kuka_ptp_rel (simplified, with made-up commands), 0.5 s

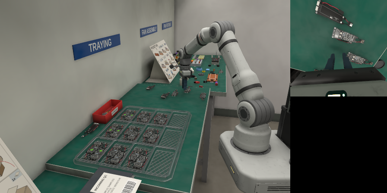R joints 69 35 85 0 60 104, 274 -556 927, 0 2 -100, 11 -99 -2, 25. Torso joints 430. Base. Camera 490 873 1410, 3 -93 -35, -100 -2 -3

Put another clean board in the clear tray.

PTP_REL {A1 2.89, A2 5.66, A3 -8.70, A4 -0.48, A5 2.97, A6 17.43}
